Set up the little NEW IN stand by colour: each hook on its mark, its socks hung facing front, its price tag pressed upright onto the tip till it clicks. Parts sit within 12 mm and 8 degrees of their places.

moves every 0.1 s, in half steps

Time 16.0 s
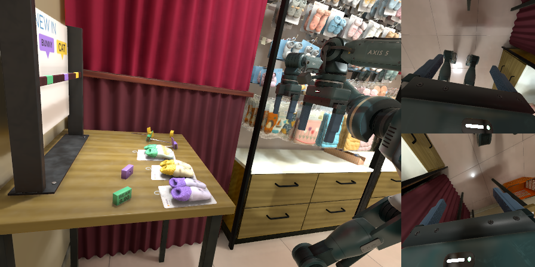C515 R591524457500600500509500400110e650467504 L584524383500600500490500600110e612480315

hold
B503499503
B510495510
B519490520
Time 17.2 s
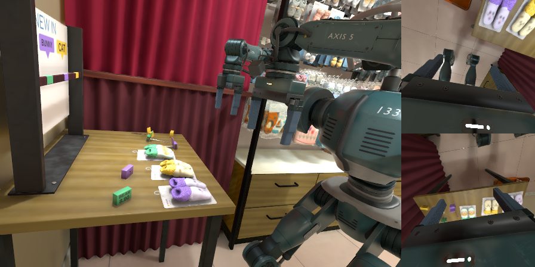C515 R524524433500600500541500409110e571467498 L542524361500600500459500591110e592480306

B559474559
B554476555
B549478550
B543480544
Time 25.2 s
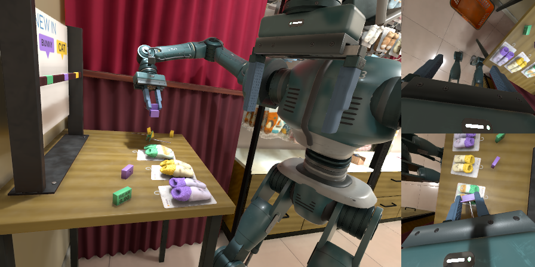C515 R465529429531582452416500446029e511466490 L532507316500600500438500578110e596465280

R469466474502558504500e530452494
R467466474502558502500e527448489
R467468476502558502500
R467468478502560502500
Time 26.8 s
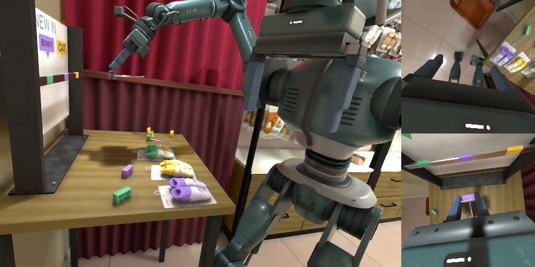C515 R433501409447582478461500592029e522431462 L532506316500600500438500578110e596465280

R418482471498526500500e432528468
R416490472e424548485
R429494480e435548494
R448496486500502502500e453540494
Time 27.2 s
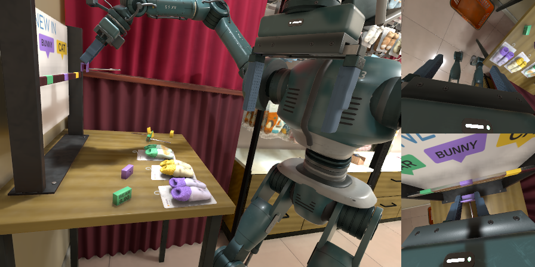C515 R416499404446582482469500595029e507439457 L532506316500600500438500578110e596465280

R471496489e471526495
R485498496e484514502
R494498499e493510505
Re495508507
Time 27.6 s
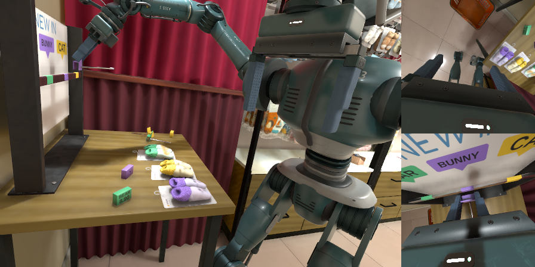C515 R413498403445582483470500595029e502444457 L532507316500600500438500578110e596465280

hold
hold
hold
R485504494e485516496
R470506487498500498500e472528487
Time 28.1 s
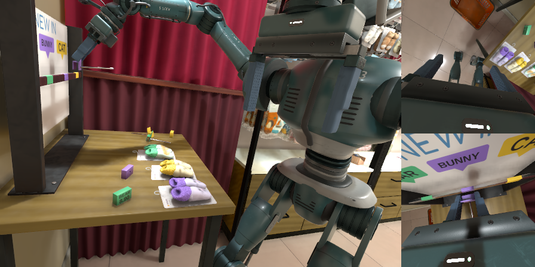C515 R412498402445582482470500595029e501445457 L532507316500600500438500578110e596465280

R464514486e469526479
R468516488
R481524492
R494530497498498502500
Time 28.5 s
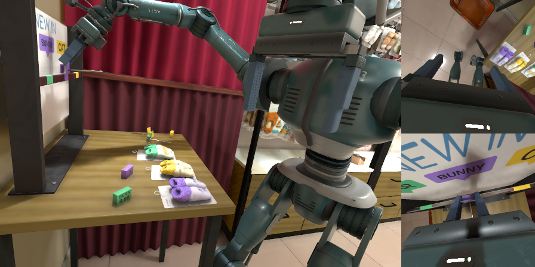C515 R405502399446582482470501595029e495450453 L532506316500600500438500578110e596465280

R500530500
R502524500498500502500
R502514500
hold
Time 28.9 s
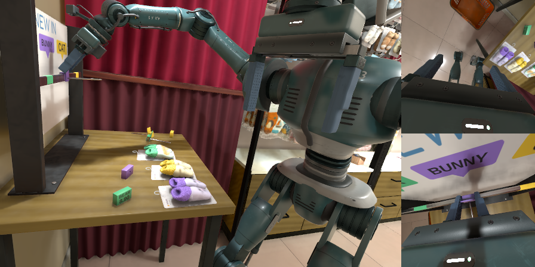C515 R405507399444581480469502595029e495451454 L532506316500600500438500578110e596465280

hold
R500504500502500500517
hold
hold
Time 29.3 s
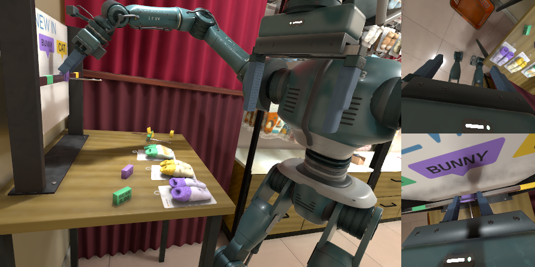C515 R405508399444581481469501595043e495451454 L532507316500600500438500578110e596465280

hold
hold
hold
R521478508
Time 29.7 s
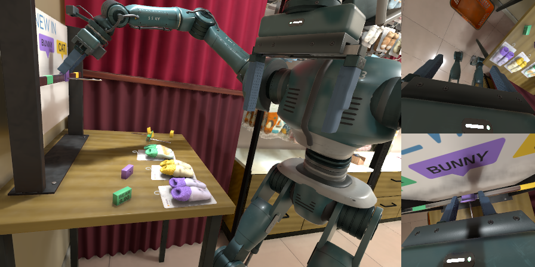C515 R406507399445581481469501595046e495451454 L532507316500600500438500578110e596465280

R546460517
R576466525
R592488531
R597504537500502498500
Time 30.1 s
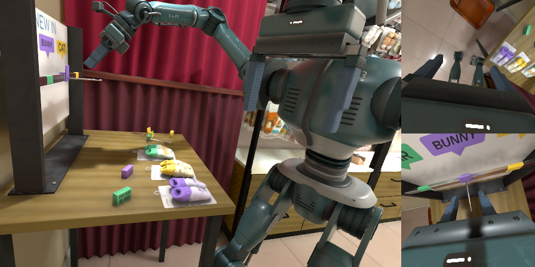C515 R423501405444581481469501595046e505444465 L532506316500600500438500578110e596465280

R596516543500504500508
R585532554500504502500
R574546566498506502500
R555560572498508504500
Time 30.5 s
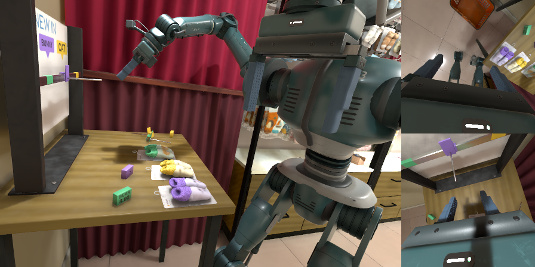C515 R440509418442579482473502596054e519444480 L532506316500600500438500578110e596465280

R541568576501510506500
R533572577501510506500
R532570579501510506500
R530570579501510506500
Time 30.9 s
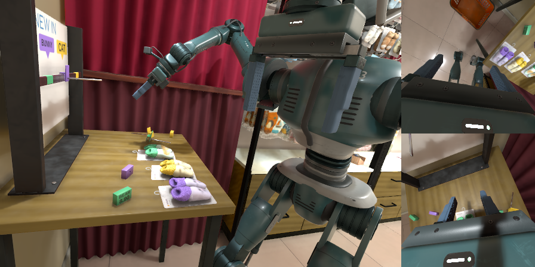C515 R448524434436576486480501598054e528446488 L532506316500600500438500578110e596465280

R532572579501510506500
R532572579501512506500
R532572579501512506500
R532572579503510506500
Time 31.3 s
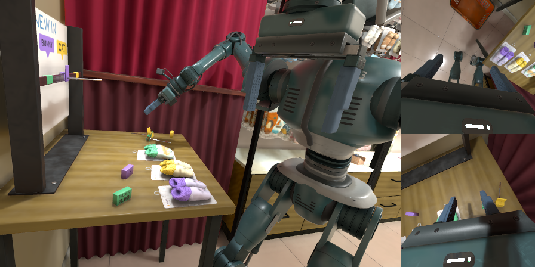C515 R454540451432572491488501599054e535455498 L532506316500600500438500578110e596465280

R531572575503510506500
R528558563500508504500
R520544548500506504500e531540525
R511526529e522534518
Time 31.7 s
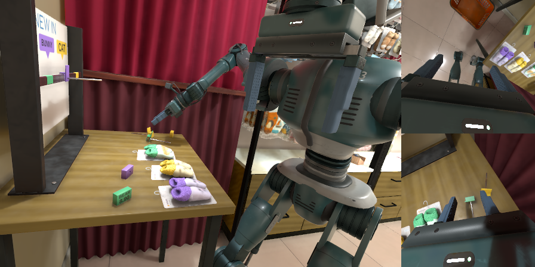C515 R459551463428570494493501600054e542465505 L532507316500600500438500578110e596465280

R505512511e511520511
R503504506e507510505
R502502502e504510504
Re504510504
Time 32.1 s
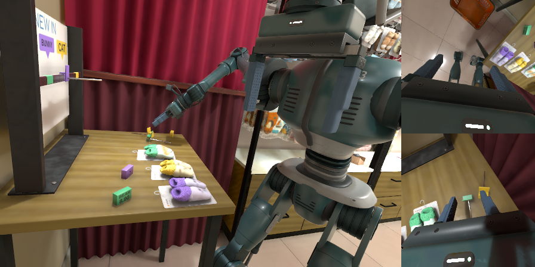C515 R459552464428570495493500600054e545469507 L532506316500600500438500578110e596465280

hold
hold
R493530491498500498500e491542511
R484558484e469568514
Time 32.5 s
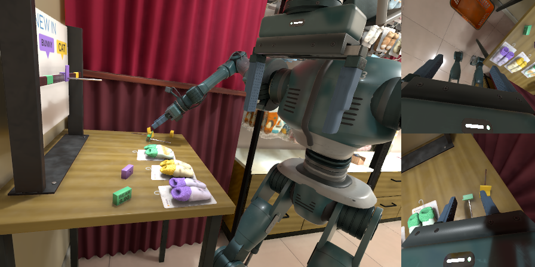C515 R459554463429570494493501600054e544473508 L532507316500600500438500578110e596465280

R482560488498500498500e463554506
R487548495500500500466
R494528499500500500500
R496510500
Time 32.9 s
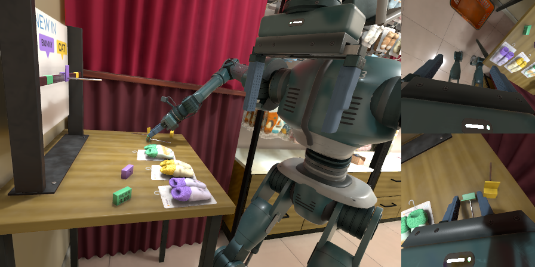C515 R456565461429570494493502600040e538482509 L532506316500600500438500578110e596464280

hold
R500500500
hold
hold
R504474500
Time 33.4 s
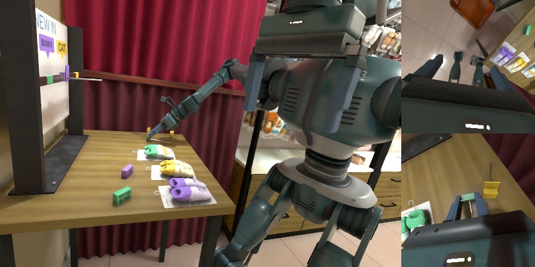C515 R456565461429570494493502600029e538482509 L532506316500600500438500578110e596465280

R506446499
R507428487
R502424470500498498500
R496430446500496496500
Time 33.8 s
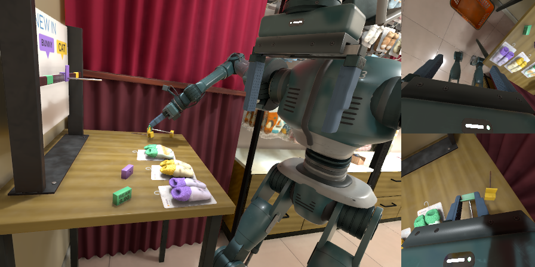C515 R457551458430571493492502600029e542474508 L532506316500600500438500578110e596464280

R491440425500494496500
R487444411500492496500
R487446409499492494500
R487446407499492494500
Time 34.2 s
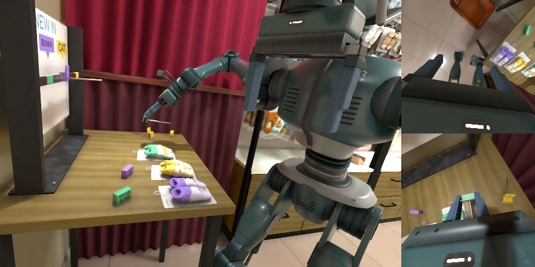C515 R455538440433574490487502599029e532475506 L532506316500600500438500578110e596464280

R487446407500492496500
R487446409502492496500
R487446407501492494500
R487448407499494494500
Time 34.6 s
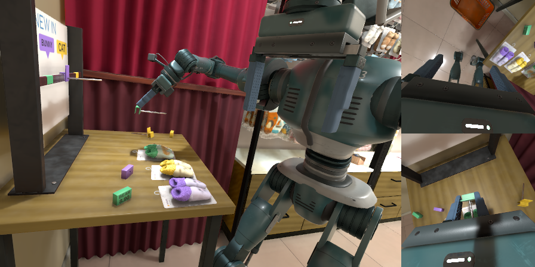C515 R453526420437577487481501598029e513487498 L532506316500600500438500578110e596464280

R489448409499494494500
R489448409501492494500
R489448409501492494500e412548390
R489448407502492496500
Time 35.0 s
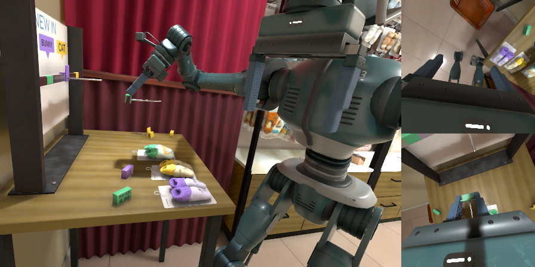C515 R450514400442580484476502597029e492502477 L532506316500600500438500578110e596464280

R487448409502492496500
R478454416502494496500e456482404
R467458423502494496500e468462421
R450466435e478460436
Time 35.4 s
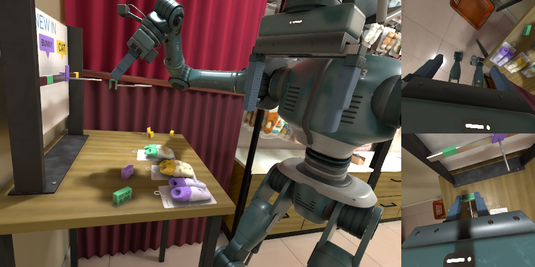C515 R446503382446582482471501596029e481498455 L532507316500600500438500578110e596464279

R436476449500496500500
R425484463
R420492471
R431496480
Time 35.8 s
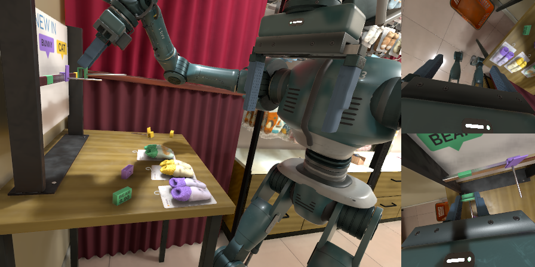C515 R431499372446582482469501595029e479494443 L532506316500600500438500578110e596465280

R450498488
R471500493
R486500498
hold
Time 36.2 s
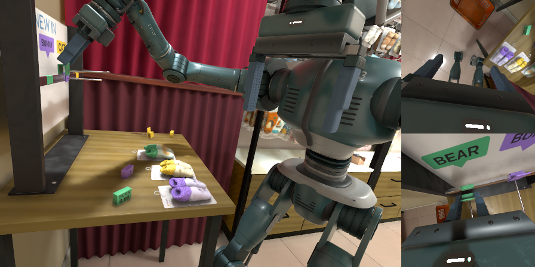C515 R423499370446582482469501595029e479493439 L532506316500600500438500578110e596465280

R498500500
hold
hold
hold
R485498496
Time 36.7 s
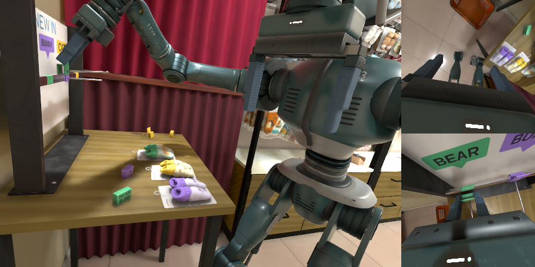C515 R423499370446582482469501595029e479493439 L532506316500600500438500578110e596465280

R471498489
R466502486498500502500
R471508489
R483520494
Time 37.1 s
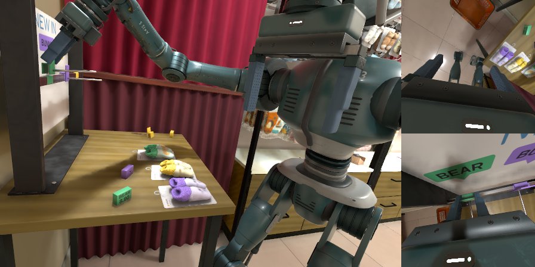C515 R416500367445581481469502595029e478492435 L532506316500600500438500578110e596465280

R494528497500498502500
R500530500500500504500
R500522500498500504500
R500514500
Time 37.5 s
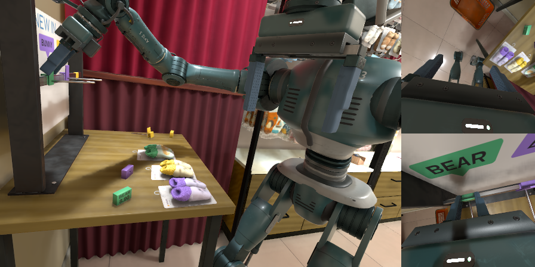C515 R416505367444580481469501595029e478495437 L532506316500600500438500578110e596465280

hold
hold
R498502500500500500517
hold
hold
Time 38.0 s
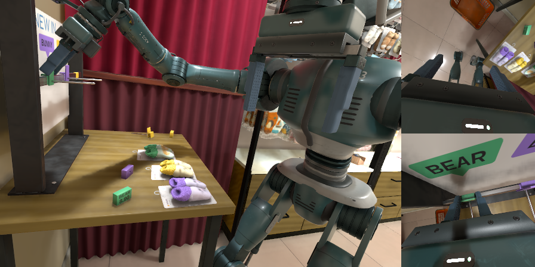C515 R416505367443580480469501595039e478495437 L532506316500600500438500578110e596465280

hold
R502500500
hold
R500500500
hold
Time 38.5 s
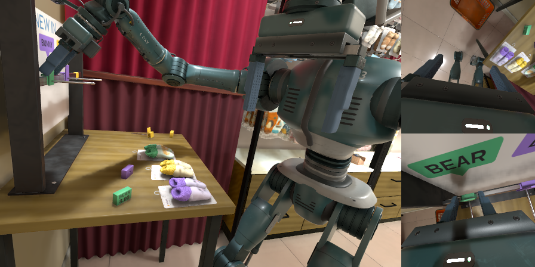C515 R416506367443580480469501595046e478496437 L532506316500600500438500578110e596465280

hold
R521478506
R546460515
R571466524
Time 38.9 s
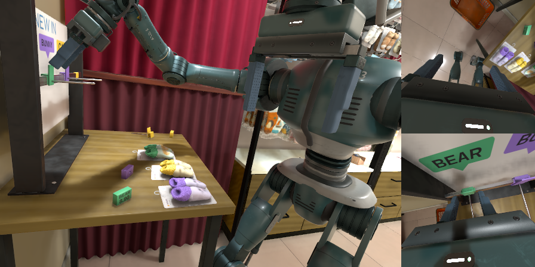C515 R423500369443580480469501595046e479494440 L532506316500600500438500578110e596465280

R590486528500500498500
R597502535500496498500
R594512543502488498508
R577524557502470496500
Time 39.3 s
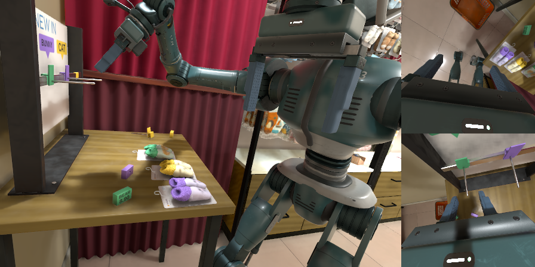C515 R443501378445580476462501592052e480496452 L532506316500600500438500578110e596465280

R557534570503454494500
R533540577503446492500
R517542575503442494500
R507540574504442496500
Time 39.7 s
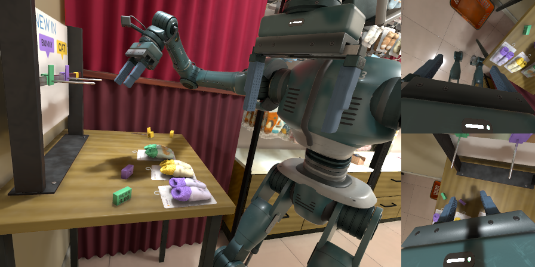C515 R449510394462583460428501570054e491498477 L532506316500600500438500578110e596465280

R503538574504442496500
R503538574504440496500
R503540574504440498500
R503540574504442500500
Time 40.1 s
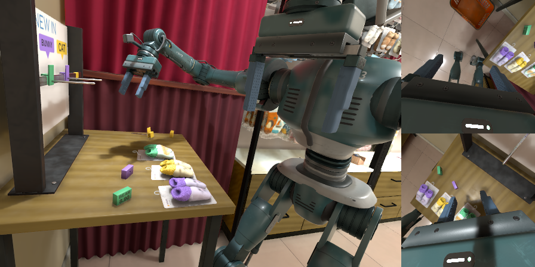C515 R449519411484585450405501532054e504493492 L532506316500600500438500578110e596465280

R503540574504442500500
R503540576504440500500
R505540578502440502500
R505540578500440502500
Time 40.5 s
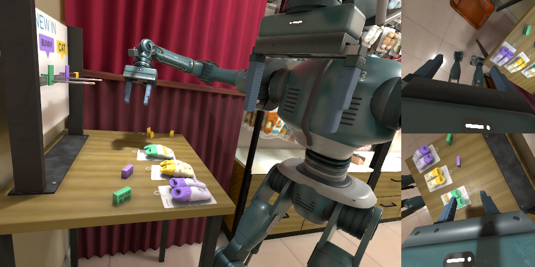C515 R450528428507586449401500488054e509491496 L532506316500600500438500578110e596465280

R505540578500440500500
R505540576500440498500
R503540578498440500500
R503540578496440498500
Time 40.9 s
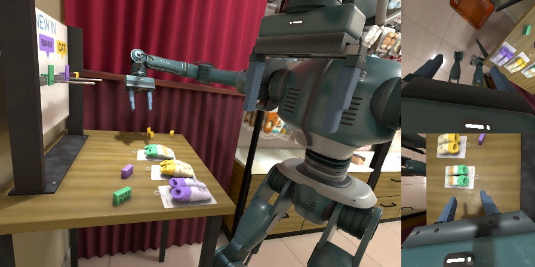C515 R450536445529585456416500446054e506493494 L532506316500600500438500578110e596465280

R503538580498442498500
R503538580498442498500
R503538578498442496500
R503530560498456496500e475512473 Le500500500
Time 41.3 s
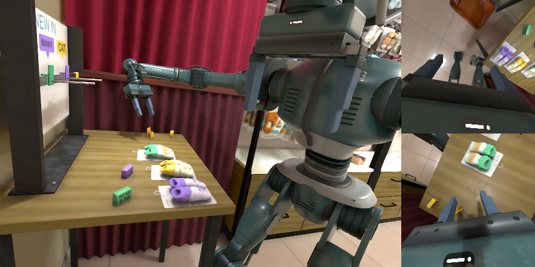C515 R450545462547583469445500416054e500499488 L532506316500600500438500578110e596465280

R501520538500470498500e482494484
R500514530502476500500e486486486 Le500500500
R500514530500478500500e486488488
R500514530500480500500e486490486 Le500498502
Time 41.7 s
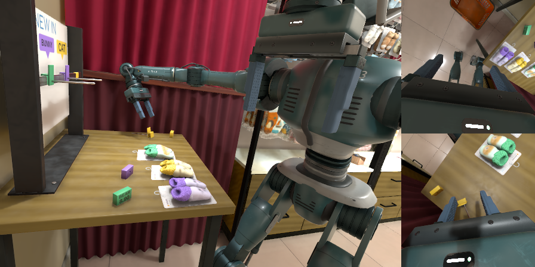C515 R450548469552582478462499408054e497497484 L532506316500600500438500578110e596464280

R500518534500478498500e486492484
R499518538500474498500e481494478
R500516534502476498500e484496482
R500508520502486500500
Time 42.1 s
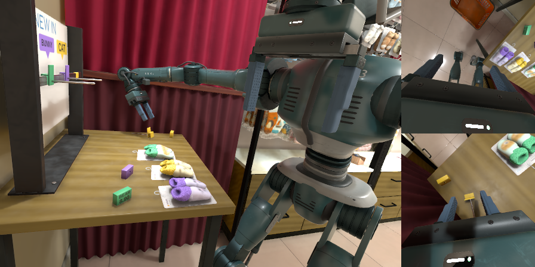C515 R450551476556582487478500403054e493495480 L532507316500600500438500578110e596464280

R501504510500494500500
hold
hold
hold
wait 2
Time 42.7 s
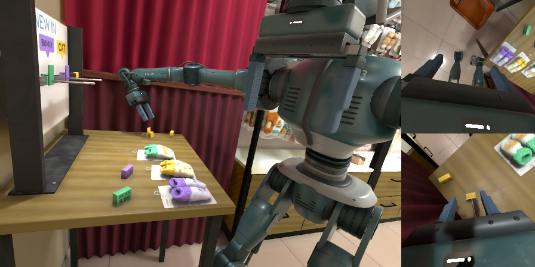C515 R450551477557582488479500402054e493495480 L532506316500600500438500578110e596464280

R504530498
R507560495
R509564495
R507550495500500500466
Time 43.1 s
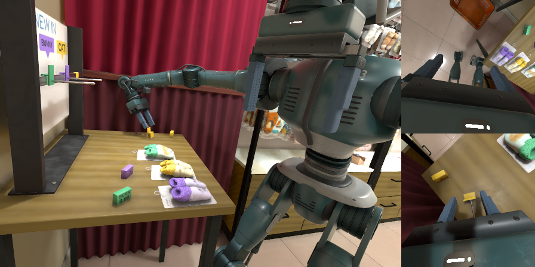C515 R451561476557581488479500402054e493498480 L532506316500600500438500578110e596464280

R506528497
R502510500
hold
R500500500
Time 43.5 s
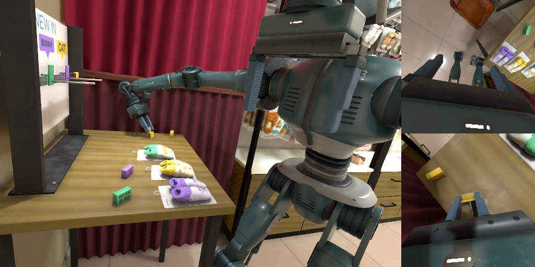C515 R452565476557581488479500402030e493499480 L532506316500600500438500578110e596464280

hold
hold
R498476500
R494448499500502500500
R491430493500512502500
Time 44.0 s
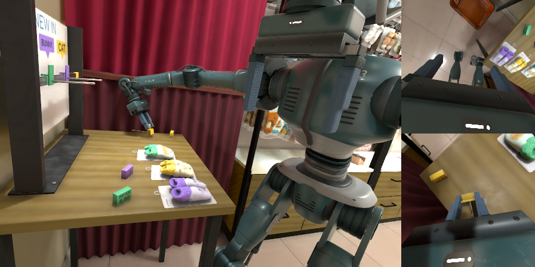C515 R451560476557581487478500402029e494498481 L532506316500600500438500578110e596464280

R488426485500526502500
R485436478500540504500
R482448470503550506500
R480458468505556505500
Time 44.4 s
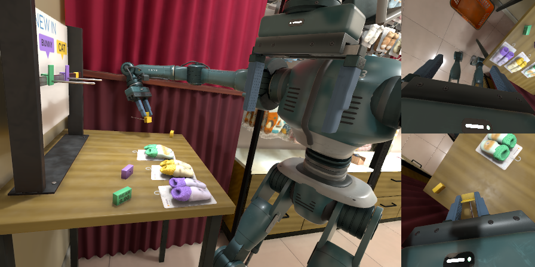C515 R448545471548584474452500412029e497494485 L532506316500600500438500578110e596464280

R480464470505556505500
R480464470505556505500
R480464470507556505500
R480464470506556503500
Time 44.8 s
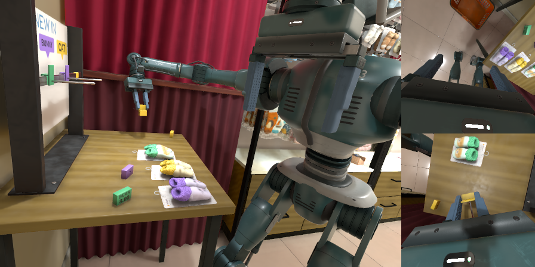C515 R444537464529587460420500440029e503494491 L532506316500600500438500578110e596464280

R481464472506556503500
R479464474506558501500
R479464474506556501500e516508514
R479464472504556500500e511508511
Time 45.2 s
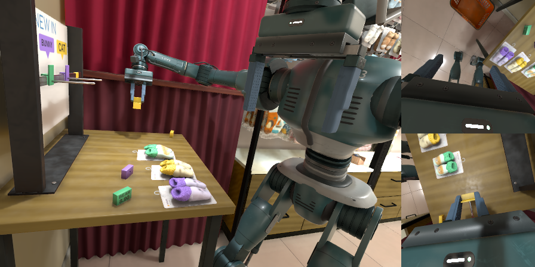C515 R440529458509589456402500479029e507494495 L532507316500600500438500578110e596464280

R481462474504556500500e509506509
R481462476504556500500e507502507
R481462476502558498500e502500504
R481462476502558498500
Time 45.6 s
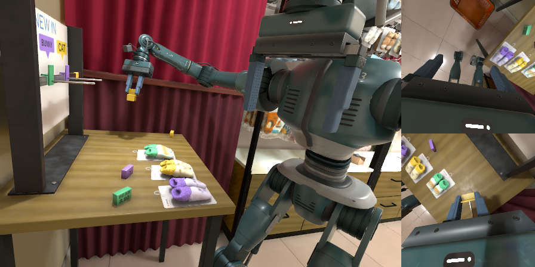C515 R435520452491590458403501522029e509495496 L532506316500600500438500578110e596465280

R481462476502556500500
R481464476500556500500
R481464476498556500500
R479462476500556500500
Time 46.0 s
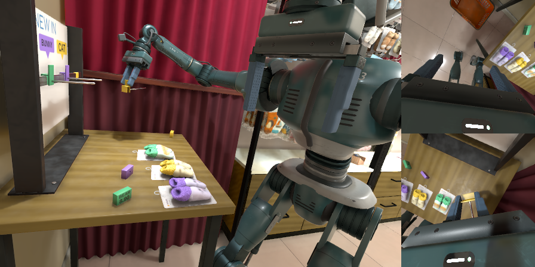C515 R431512447474590466421501561029e508494495 L532506316500600500438500578110e596465280

R477462477500558498500
R469460474500558500500e468480470
R458462471500554500500e463472462
R444466470500544500500e458466451
